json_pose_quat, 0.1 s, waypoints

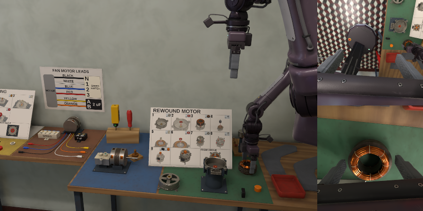R 369 -377 840, 0 1 -100, -60 80 0, 103. L 343 21 1395, 0 0 -100, 41 -91 0, 110. Base. Camera 20 895 1606, 54 -77 -35, -82 -57 0
{"right": {"position": [0.369, -0.377, 0.840], "rotation": [0.002, -0.319, 0.948, 0.002], "gripper": 0.103}, "left": {"position": [0.343, 0.021, 1.395], "rotation": [0.002, -0.978, -0.208, 0.000], "gripper": 0.110}, "base": [0.000, 0.000, 0.000]}

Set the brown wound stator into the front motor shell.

{"right": {"position": [0.369, -0.377, 0.837], "rotation": [-0.001, -0.318, 0.948, -0.002], "gripper": 0.063}, "left": {"position": [0.343, 0.021, 1.396], "rotation": [0.002, -0.979, -0.203, 0.000]}}
